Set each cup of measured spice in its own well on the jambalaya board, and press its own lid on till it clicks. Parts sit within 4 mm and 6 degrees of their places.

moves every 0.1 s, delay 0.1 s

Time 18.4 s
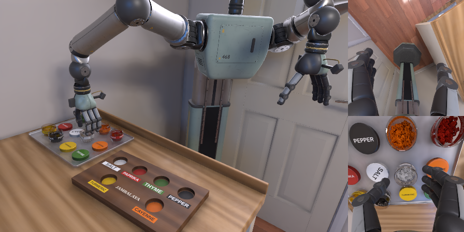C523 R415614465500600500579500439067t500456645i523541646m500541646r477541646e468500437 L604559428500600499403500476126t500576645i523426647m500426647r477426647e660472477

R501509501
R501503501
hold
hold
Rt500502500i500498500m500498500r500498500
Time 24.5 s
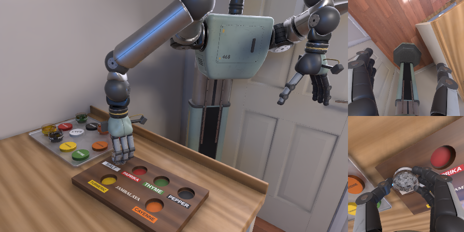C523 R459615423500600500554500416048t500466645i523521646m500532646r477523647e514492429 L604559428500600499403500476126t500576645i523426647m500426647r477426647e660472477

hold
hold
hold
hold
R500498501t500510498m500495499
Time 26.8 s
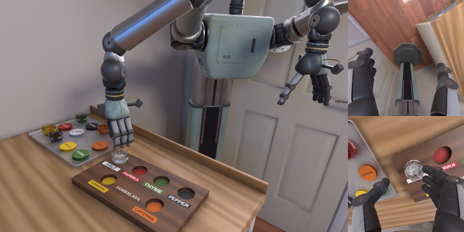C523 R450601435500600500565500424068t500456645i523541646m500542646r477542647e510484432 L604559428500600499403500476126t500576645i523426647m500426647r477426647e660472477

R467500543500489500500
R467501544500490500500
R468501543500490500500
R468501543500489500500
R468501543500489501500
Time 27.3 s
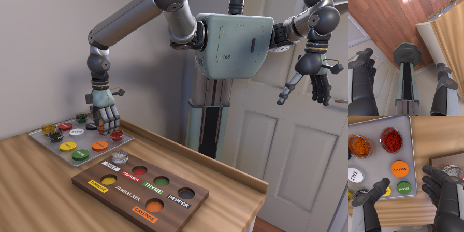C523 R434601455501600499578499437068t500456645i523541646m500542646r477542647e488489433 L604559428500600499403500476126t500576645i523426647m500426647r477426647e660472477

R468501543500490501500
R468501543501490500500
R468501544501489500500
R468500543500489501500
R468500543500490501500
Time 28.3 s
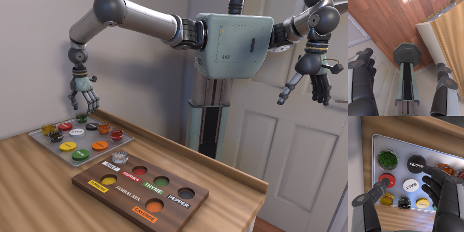C523 R399603501501600500596499472068t500456645i523541646m500542646r477542647e445502456 L604559428500600499403500476126t500576645i523426647m500426647r477426647e660472477

R485499521500489501500
R491499514500490501500e490499513
R496499508
hold
R500499502500500500500
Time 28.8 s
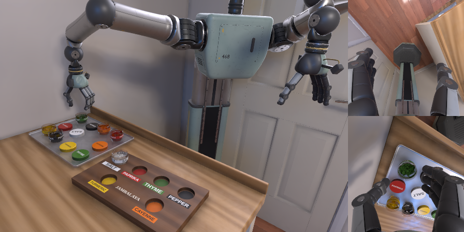C523 R393603509500600500599500487068t500456645i523541646m500542646r477542647e440502461 L604559428500600499403500476126t500576645i523426647m500426647r477426647e660472477

hold
hold
R503509499
R506520497
R505526498
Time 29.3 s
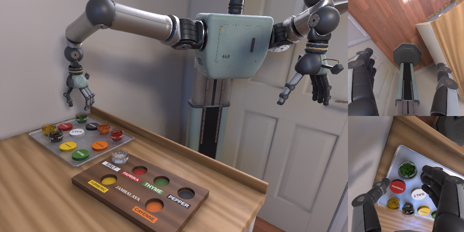C523 R393606508500600500599500487068t500456645i523541646m500542646r477542647e440503461 L604559428500600499403500476126t500576645i523426647m500426647r477426647e660472477

R503526500
R501520501
R500512501
R501505502
hold
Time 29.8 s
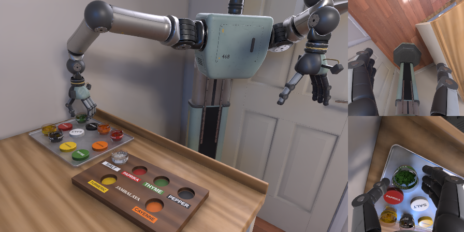C523 R394617508500600500599500487068t500456645i523541646m500542646r477542647e438506463 L604559428500600499403500476126t500576645i523426647m500426647r477426647e660472477

hold
hold
Rt500502500i500498500m500498500r500498500
Rt500505500i500495500m500495500r500495500
hold
Rt500505500i500495500m500495500r500495500
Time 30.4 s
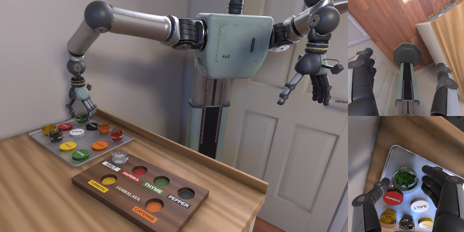C523 R394617508500600500599500487064t500458645i523539646m500540646r477539647e438506463 L604559428500600499403500476126t500576645i523426647m500426647r477426647e660472477

Rt500505500i500495500m500495500r500495500
Rt500505500i500495500m500495500r500495500
Rt500505500i500495500m500495500r500495500
Rt500505500i500495500m500495500r500494500
Rt500505500i500495500m500495500r500494500
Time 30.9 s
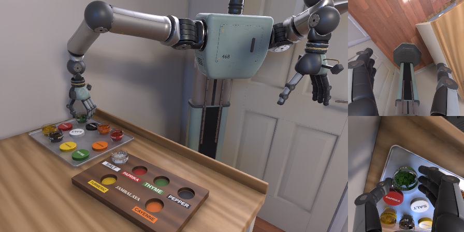C523 R394617508500600500599500487051t500464645i523532647m500533647r477532647e438506463 L604559428500600499403500476126t500576645i523426647m500426647r477426647e660472477

Rt500501500i500495500m500500501r500494500
Ri500495500m500501500r500494500
Rt500499500i500495500r500494500
Ri500495500r500494500
Ri500495500m500499500r500494500
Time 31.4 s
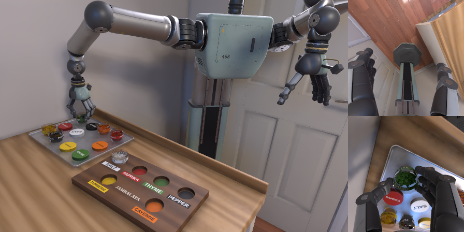C523 R394617508500600500599500487051t500465645i523525647m500534647r477524647e438506463 L604559428500600499403500476126t500576645i523426647m500426647r477426647e660472477

Ri500495500r500499500
Ri500495500
Rt500503499i500499500m500499500r500497499
Rt500508498i500498499m500497499r500495498
Rt500512498i500496499m500495499r500493498
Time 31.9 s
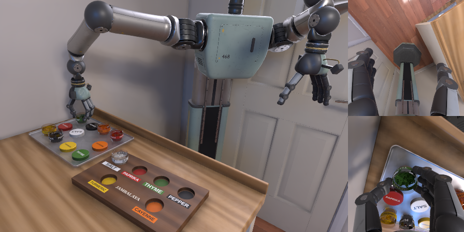C523 R394617508500600500599500487050t500465645i523522647m500532647r477521647e438506463 L604559428500600499403500476126t500576645i523426647m500426647r477426647e660472477

Rt500512498i500495498m500494499r500493498
R501498501t500512498i500494498
R501491501r500493498
R500482501
R501471501
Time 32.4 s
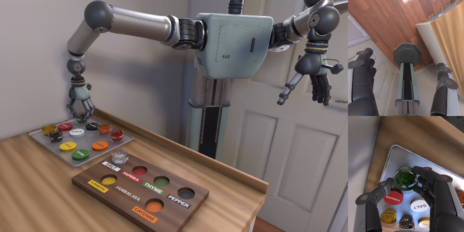C523 R394615508500600500599500487047t500466645i523522646m500531646r477521647e439505462 L604559428500600499403500476126t500576645i523426647m500426647r477426647e660472477

R504465499
R512466490
R522472481500498500500
R530484473500492500500
R534494470500486500500
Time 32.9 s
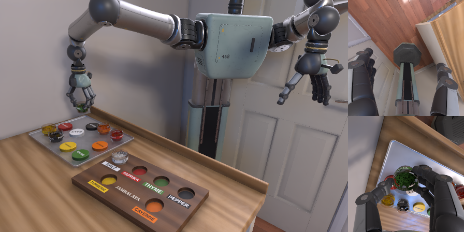C523 R401599502500600500599500489047t500466645i523522646m500531646r477521647e449498452 L604559428500600499403500476126t500576645i523426647m500426647r477426647e660472477

R536499468500482500500
R536500469500481499500
R535500469500481499500
R535500469500482500500
R536499468499482500500
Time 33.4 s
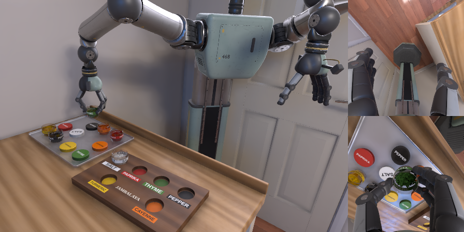C523 R421599482500600500597500526047t500466645i523522646m500531646r477521647e470496437 L604559428500600499403500476126t500576645i523426647m500426647r477426647e660472477

R536499468499481499500
R536499469500481499500
R535500469500482500500
R536500468500482500500
R535499469500482500500
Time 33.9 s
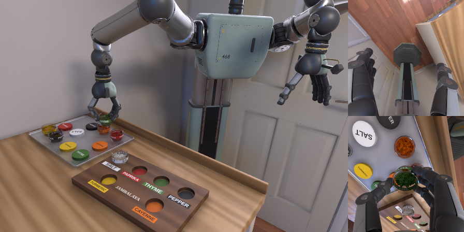C523 R438600466500600500584500555047t500466645i523522646m500531646r477521647e495495429 L604559428500600499403500476126t500576645i523426647m500426647r477426647e660472477

R536499469499482500500
R535499469499482500500
R535499468500481499500
R535499468500481499500
R536500468500482500500
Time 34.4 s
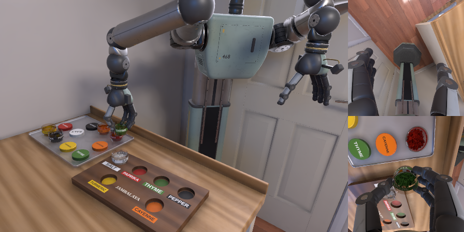C523 R457600448501600500560499580047t500466645i523522646m500531646r477521647e521495429 L604559428500600499403500476126t500576645i523426647m500426647r477426647e660472477

R536499469499482500500
R536499468499481500500
R536499468499481500500
R535499468500482500500e533498514
R536500469500482500500e524487516
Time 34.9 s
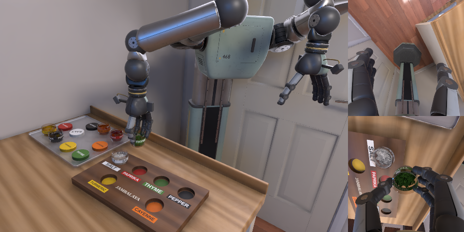C523 R476600430500600500529500596047t500466645i523522646m500531646r477521647e543496435 L604559428500600499403500476126t500576645i523426647m500426647r477426647e660472477

R535499468499482500500e521489515
R535499468499481500500e517491513
R535499469500481500500e513491511
R533499470500482499500e508491508
R529499474499482500500e505491507
